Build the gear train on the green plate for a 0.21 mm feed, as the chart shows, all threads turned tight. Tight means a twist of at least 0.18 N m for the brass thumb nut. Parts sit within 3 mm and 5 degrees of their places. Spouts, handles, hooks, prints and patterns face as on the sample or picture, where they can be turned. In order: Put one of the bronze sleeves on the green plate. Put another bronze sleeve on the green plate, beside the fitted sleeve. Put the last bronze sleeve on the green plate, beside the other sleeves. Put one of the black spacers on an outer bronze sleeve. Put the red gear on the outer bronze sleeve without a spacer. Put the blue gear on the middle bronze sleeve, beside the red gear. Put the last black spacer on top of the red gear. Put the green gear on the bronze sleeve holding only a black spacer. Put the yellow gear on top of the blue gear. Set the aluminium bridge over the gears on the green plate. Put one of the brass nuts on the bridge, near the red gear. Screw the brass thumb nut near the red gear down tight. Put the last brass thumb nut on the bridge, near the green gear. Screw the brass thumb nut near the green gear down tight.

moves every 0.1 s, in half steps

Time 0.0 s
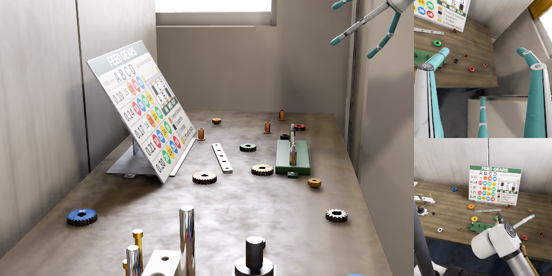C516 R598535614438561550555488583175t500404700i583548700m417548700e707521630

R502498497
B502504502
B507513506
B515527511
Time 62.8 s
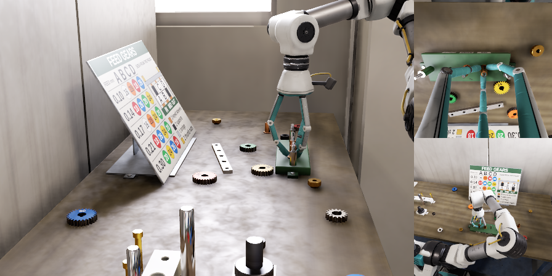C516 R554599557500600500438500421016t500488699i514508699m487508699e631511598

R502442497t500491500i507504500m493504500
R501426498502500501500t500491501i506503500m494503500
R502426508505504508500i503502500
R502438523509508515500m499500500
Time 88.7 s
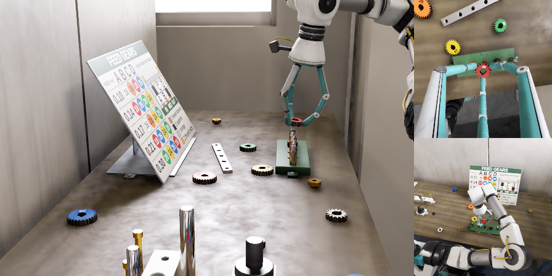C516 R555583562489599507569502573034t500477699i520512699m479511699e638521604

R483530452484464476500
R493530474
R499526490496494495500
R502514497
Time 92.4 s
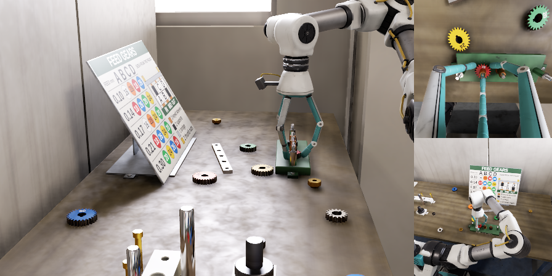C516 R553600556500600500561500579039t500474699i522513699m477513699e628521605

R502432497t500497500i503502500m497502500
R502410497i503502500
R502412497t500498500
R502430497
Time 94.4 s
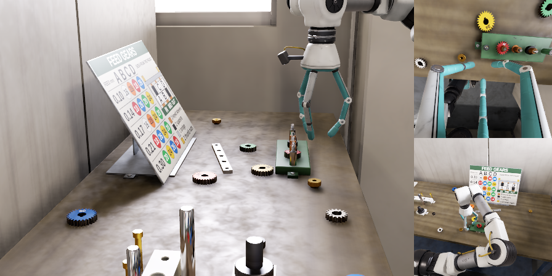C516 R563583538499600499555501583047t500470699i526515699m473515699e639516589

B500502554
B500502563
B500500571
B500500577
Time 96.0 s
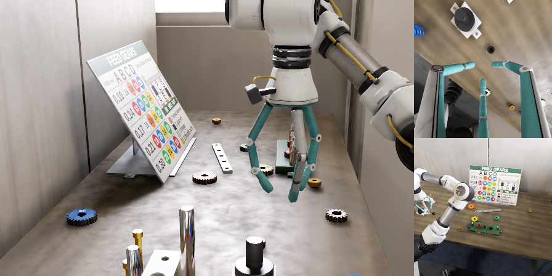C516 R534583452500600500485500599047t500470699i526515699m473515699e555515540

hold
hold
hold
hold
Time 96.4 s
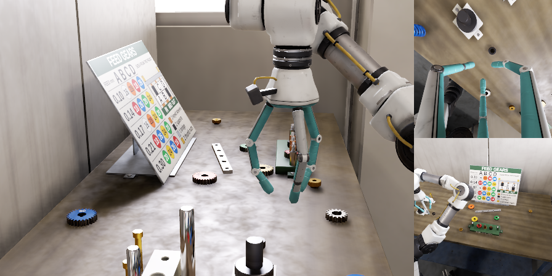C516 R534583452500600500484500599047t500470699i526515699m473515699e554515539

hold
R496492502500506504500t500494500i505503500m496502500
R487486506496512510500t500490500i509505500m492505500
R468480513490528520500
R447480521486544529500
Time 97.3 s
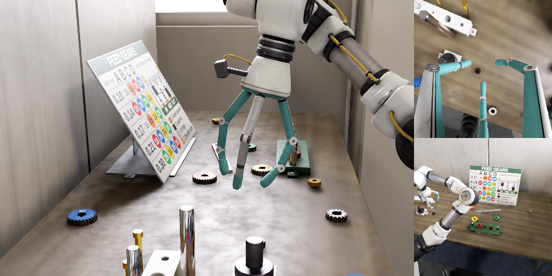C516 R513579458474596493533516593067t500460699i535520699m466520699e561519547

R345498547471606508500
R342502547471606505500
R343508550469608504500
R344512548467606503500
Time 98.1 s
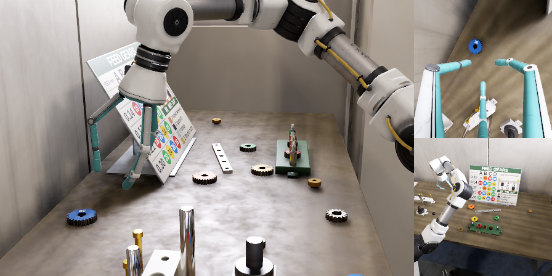C516 R458584475471596499595529489067t500460699i535520699m466520699e549515533

R391536530490570460500
R410542523492558460500
R434546518496542465500
R461542509498526477500
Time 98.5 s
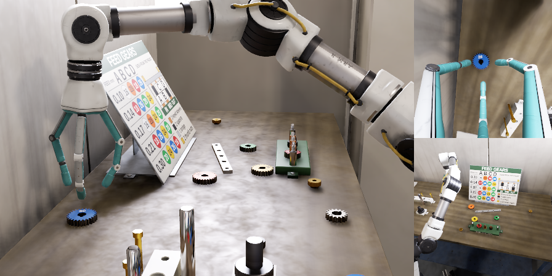C516 R443592480496600500588504453067t500460699i535520699m466520699e531522512

R483532504
R499514502
hold
R504498500500500500500
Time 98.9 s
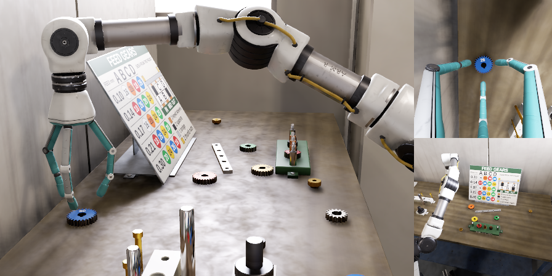C516 R440596480500600500586500449067t500460699i535520699m466520699e528525509

hold
hold
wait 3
R506498499
R507498500
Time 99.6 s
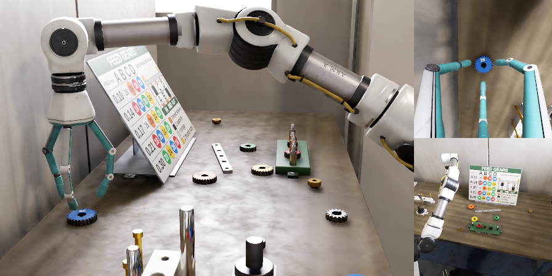C516 R440596480500600500586499449067t500460699i535520699m466520699e527526508

hold
hold
hold
hold
R504508500502496501500
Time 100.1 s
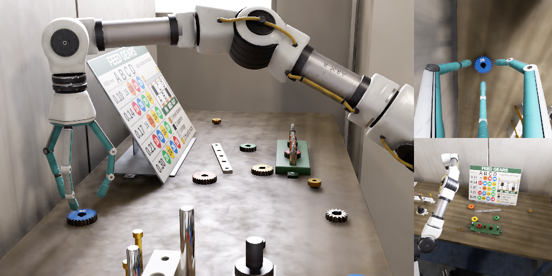C516 R441597480500600500586499449067t500460699i535520699m466520699e527525509

R506522502502492501500
R508540503500486500500
R506548502500484500500
R506542502
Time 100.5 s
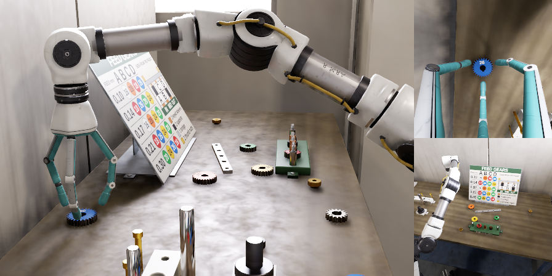C516 R441602481501600500589500455067t500460699i535520699m466520699e527527510

R504530500
hold
R504504500
hold
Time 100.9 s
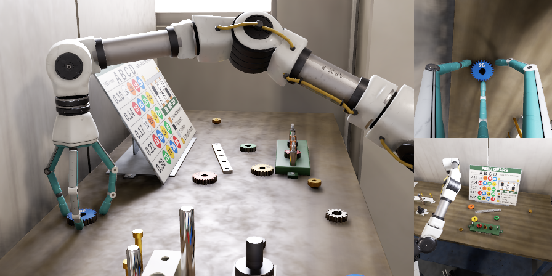C516 R441606481500600500590500457067t500460699i535520699m466520699e527528511

Rm500500501
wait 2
Rt500504500i496498500m504497500
hold
Rt500504500m504497500
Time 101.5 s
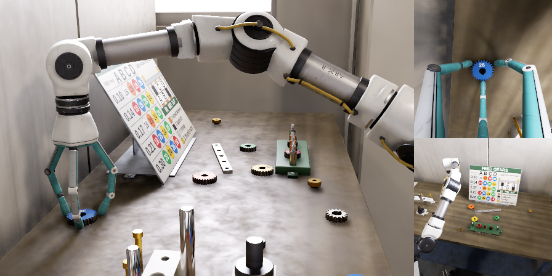C516 R441606481500600500590500457060t500464699i532518699m468519699e527528511

R504500500t500504500i496498500m504497500
Rt500504500i496498500m504498500
Rt500504500i496498500m504498500
Rt500504500i496498500m504498500
Rt500502500i497498500m503498500
Rt500505498i492495498m509495498
Rt500510498i487492497m514492497
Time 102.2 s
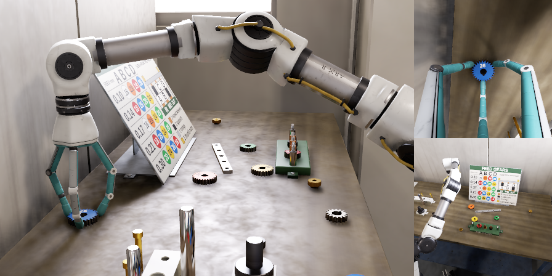C516 R441606481500600500590500457053t500468699i528517699m470517699e527528511

R504494500t500510498i486492497m515492497
R504482500
R506472502
R512464500i488494497
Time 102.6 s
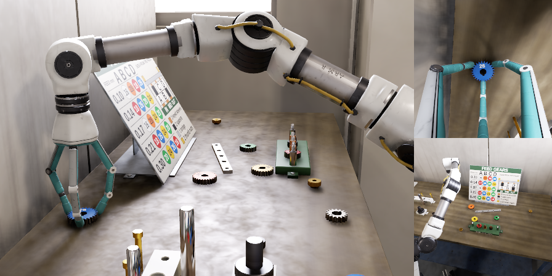C516 R441605481501600500590500457051t500469699i527515699m471517699e527527511

R528466504i488495497
R551472509
R574476514
R587476515
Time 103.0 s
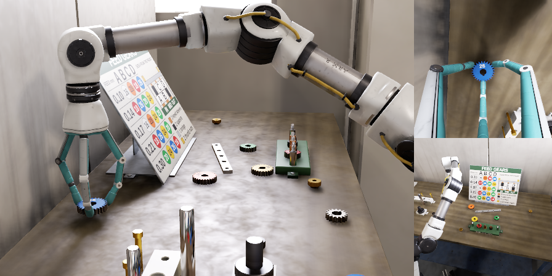C516 R448601482500600501590500457051t500469699i527515699m471517699e532523517

R583480515i487495497m514491496
R566484511
R545490507
hold
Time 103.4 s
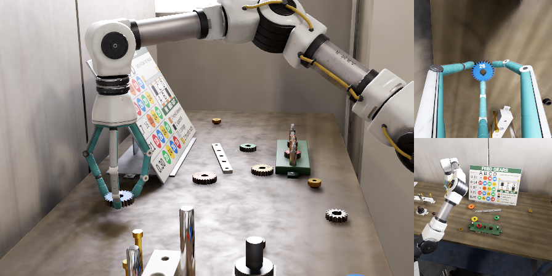C516 R459598484500600500590501457051t500469699i527516699m470517699e540520527

R512494500
hold
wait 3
R503496499
Ri487496497
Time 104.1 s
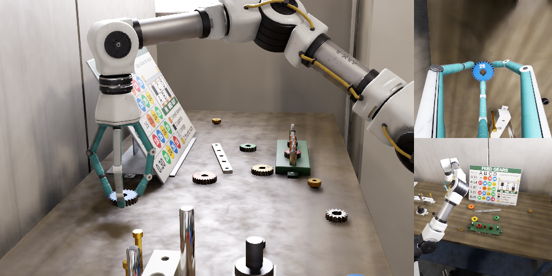C516 R460598485500600501590500457051t500469699i527516699m470517699e540520527

hold
hold
R503490499499500502500
R504478500e498494499
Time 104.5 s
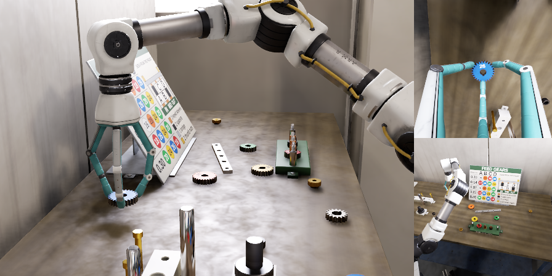C516 R460598485500600500590500457051t500470699i526516699m470517699e540520527

R506462502e500474496
R508444503499500502500e504452490
R509432501e505440484
R506428502e505440482
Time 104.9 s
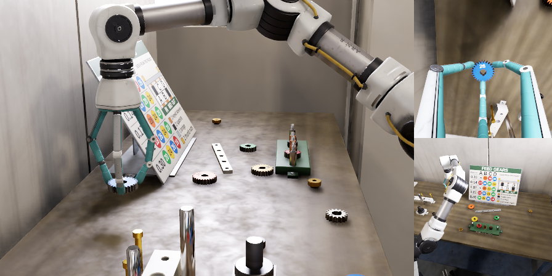C516 R461590485499600500590500457051t500470699i526516699m470517699e542512527

R503434499e500446481
R501440498e499450483
R503446499e498452485
R504446498e497452486
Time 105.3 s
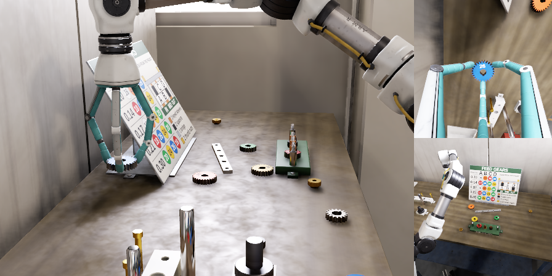C516 R461579485499600500590500457051t500470699i526516699m470517699e544501524

R503446499e497452486
R504444498e497452486
R503444499e496452483
R504446498e496454483
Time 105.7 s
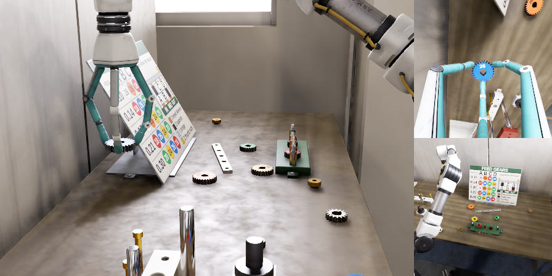C516 R461570485499600500590500457051t500470699i526516699m470517699e544492522

R501450498e495458482
R501456498e493462484
R501468498e491466485
Re491482492
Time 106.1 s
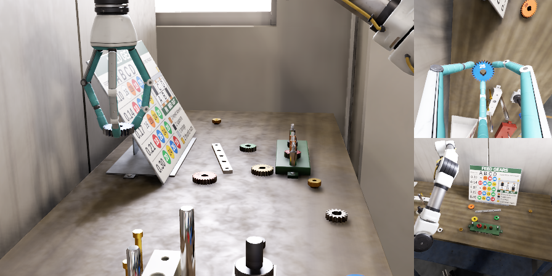C516 R460563485500600500590500457051t500470699i526516699m470517699e545483519

R503494499500500500500
hold
hold
hold
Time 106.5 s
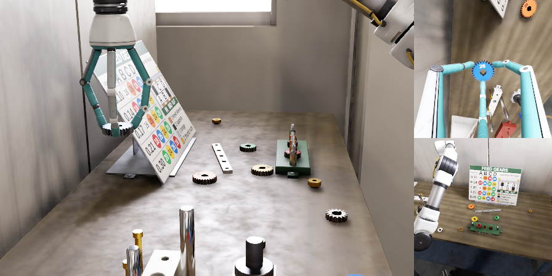C516 R460564484500600500590500457051t500470699i526516699m470517699e544482519

hold
R513494506501496506500
R524496515501494513500
R545496531501486524500
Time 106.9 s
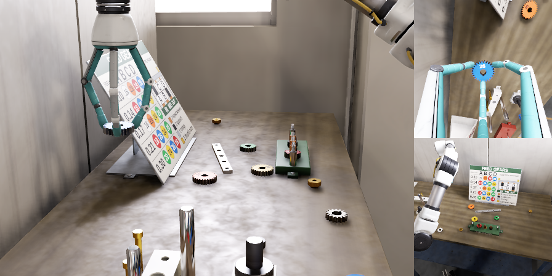C516 R461563485497600500591503458051t500470699i526516699m470517699e546481521

R566498546502480534500t499507498i488496497m515492496
R586502562506472539500e608468620
R600506570510468540500e624474618
R612506580516464531500e629482610
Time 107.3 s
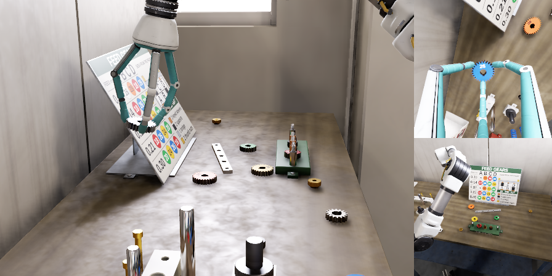C516 R471564495476597501593524472051t500470698i526516699m470517699e565474541

R622508591519460522500e630496601
R627510599522458509500
R628514604524458499500
R627514606526458493500e615542584
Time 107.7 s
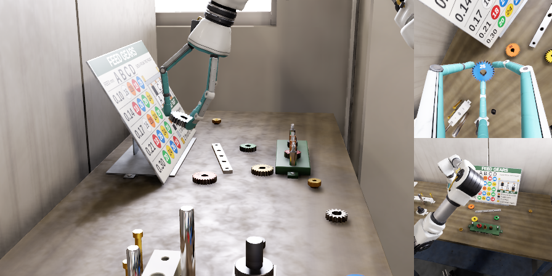C516 R492566512465593505594535498051t500470698i526517699m470517699e589474557

R627514606526458488500e612566589
R627516606527456487500e609596597
R627516606526456485500e609618593
R625518605527458484500e609636585
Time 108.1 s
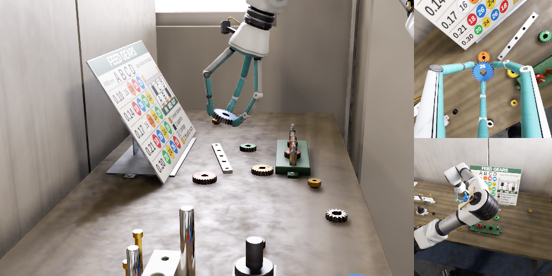C516 R513570531468594511592528528051t500470698i526517699m470517699e610487573

R623520606525458483500e609646571
R623524606521458478500e602654555
R621526607514458471500e599638534
R616532604502458463500e593600514
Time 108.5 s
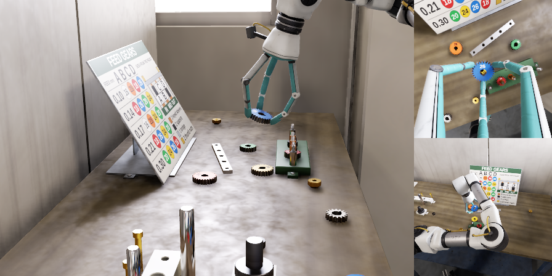C516 R535575549475596515584513553051t500470698i526517699m470517699e629513583

R609536602493458458500e584560498
R591542588484464462500e561548496
R571546571480472468500e532564501
R545546545485482479500e513566506
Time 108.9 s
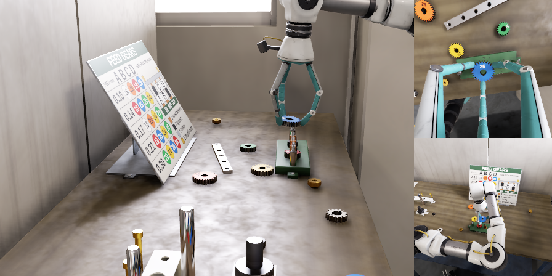C516 R552582564494600504571501570051t500470698i526517699m470517699e642524583

R524542522491490487500e498556506
R508528505e492536505
Re493516503
hold
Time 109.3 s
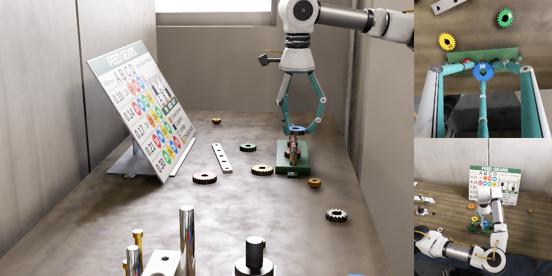C516 R556589567500600500568500573051t500470698i526517699m470517699e643532584

hold
Rt499506499m516492496
hold
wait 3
R498498496
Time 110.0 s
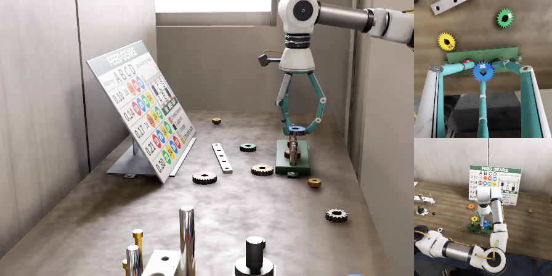C516 R556589567500600500568500573051t500470698i526516699m470517699e643532584

hold
hold
hold
R499496497
R495498497500502500500
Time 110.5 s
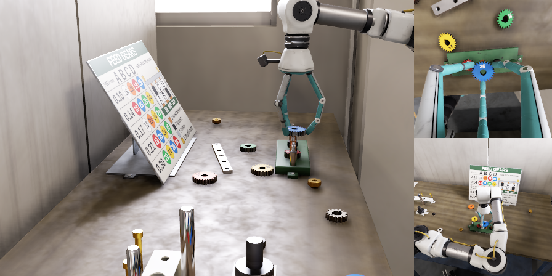C516 R555589567500600500568500573051t500470698i526516699m470517699e642532584

R493502496500504500500
R493508496
R498514496
R499520497
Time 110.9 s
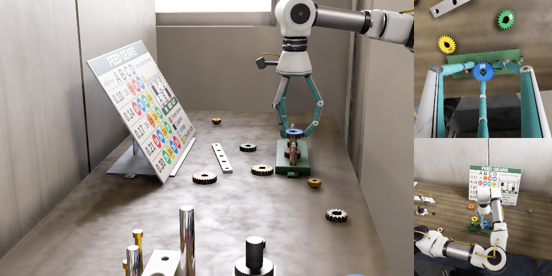C516 R554591567500600500570500572051t500470698i526516699m470517699e641532584

R501524498
R501524498
R502520497
hold
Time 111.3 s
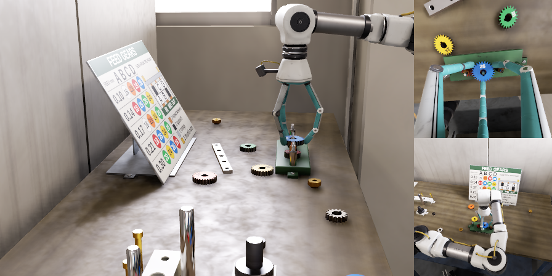C516 R554596567500600500569500572051t500470698i526516699m470517699e642533584

hold
R499498497
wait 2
R501502498
R501506498500502500500
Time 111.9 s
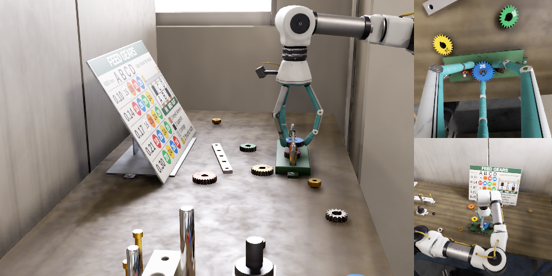C516 R554596567500600500570500572051t500470698i526516699m470517699e642533584

R501514498e494512501
R499516497e496516502
R500516496
R500512496
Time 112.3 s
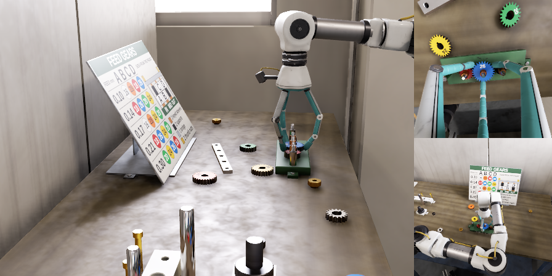C516 R554599567500600500570500571051t500470698i526517699m470517699e642535584

R502508497
R501502498
hold
hold
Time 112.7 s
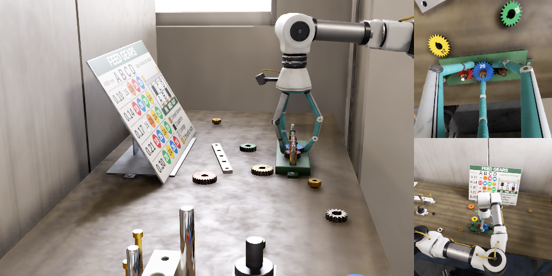C516 R554600567500600500570500571051t500470698i526516699m470517699e642535584

hold
R499498497t500503500i493498499m509496498
R499500497t500501500i499500500m501500500
Rt500499500i501500500m499500500
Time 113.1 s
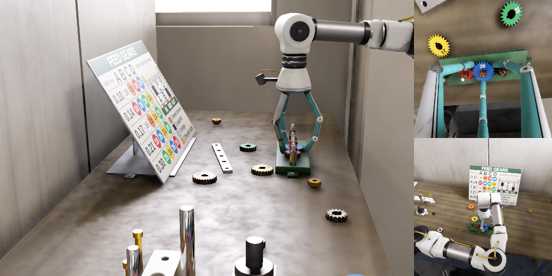C516 R554601567500600500570500571053t500469699i527517699m469518699e642535584

R501496498t500498500i501501500m499501500
R501482498t500498500i502501500m499501500
R501462498t500497500i502501500m498501500
R501432498i502501500e487478501
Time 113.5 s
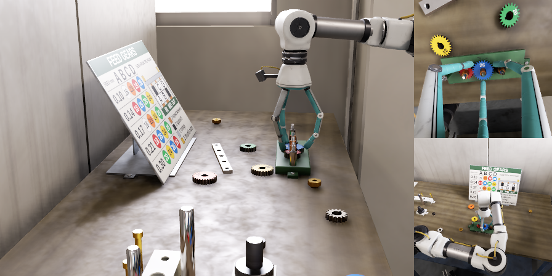C516 R554597567500600500570500571058t500466699i529518699m467519699e642534584

R500410496t500498500i502501500e485470502
R499412497t500498500i502501500m501499500e485474502
R500430496i502500500e487478501
R499460497t500498501i502500500e489490502
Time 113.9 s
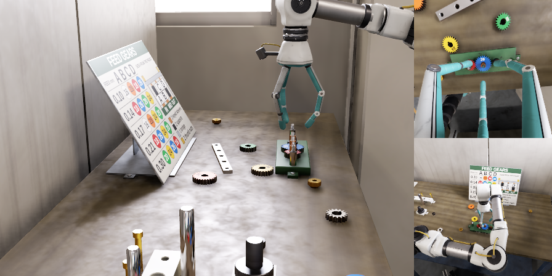C516 R554584567500600500570500571060t500464699i531519699m468519699e641530584

hold
hold
R501498498
hold
hold
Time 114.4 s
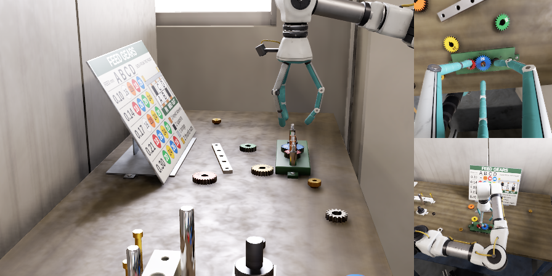C516 R554582567500600500570500571062t500462700i532519699m468519699e640529584

B494496500
B484490499
B472481499
B462474498
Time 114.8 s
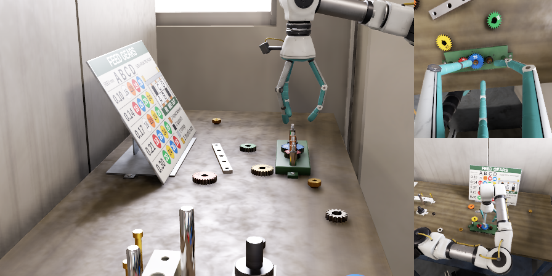C516 R558582575500600500570500571062t500462700i532519699m468518699e643529590

B454469497
B448466497
B444464497
B444464497
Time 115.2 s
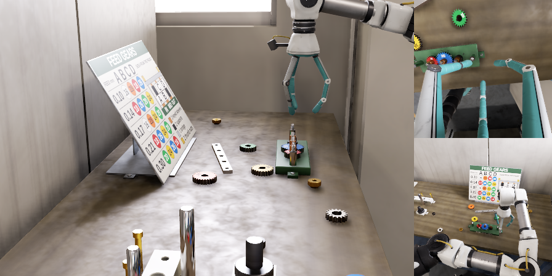C516 R566583601500600500571500570062t500462700i532519699m468518699e651529614

B447466496
B452469497
B459474497
B469480498
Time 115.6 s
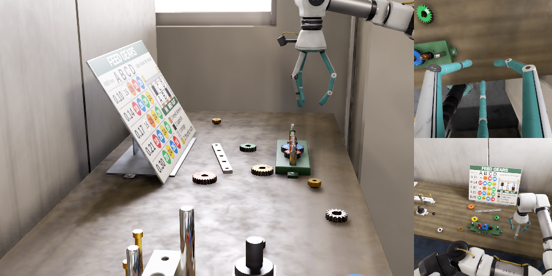C516 R575583624500600499572500570062t500462700i532519699m468519699e661529636

B481488499
B492495500
hold
hold
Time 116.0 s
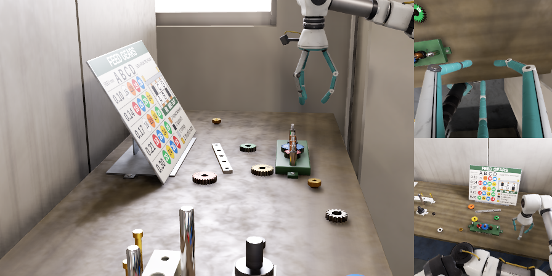C516 R577582626500600500572500570062t500462700i532519699m468518699e664529642

hold
hold
hold
hold
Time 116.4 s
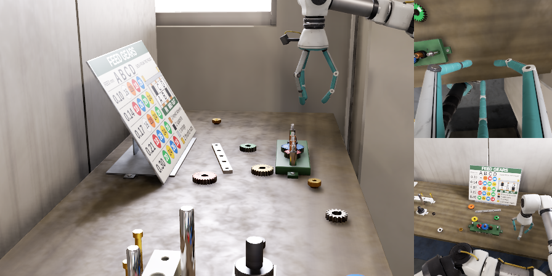C516 R577582626500600500572500570062t500462700i532519699m468518699e663529642

hold
hold
hold
R499490487503500502500t500504500i497498500m503499500
R494482472506500506500t500509500i493496500m508496500
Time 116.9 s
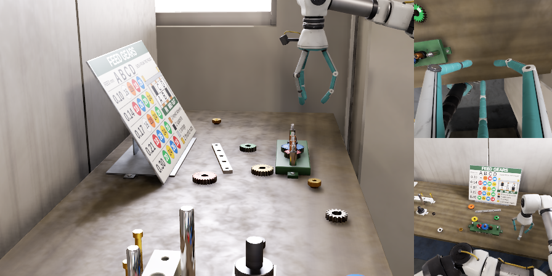C516 R577582626500600500572500570060t500463700i532518699m468518699e663529642

R486476439511500512500t500512500i490494500m510494500
R478474408517500518500t500504499i496497499m504497499
R470476372518500523500t500508498i490494498m510494498e449486510
R462480351516500527500t500502500i498499500m502499500e419488513
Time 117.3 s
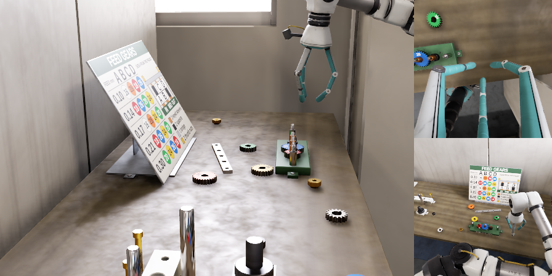C516 R573578614491599509572500570039t500474699i523513698m478513699e659526643

R457484336509498527500t500503500i497499500m503498500e392488514
R455488335501498524500t500498501i502501501m498501501e367488508
R454492334493498519500i501501501e348490501
R452494337487498513500e332496489
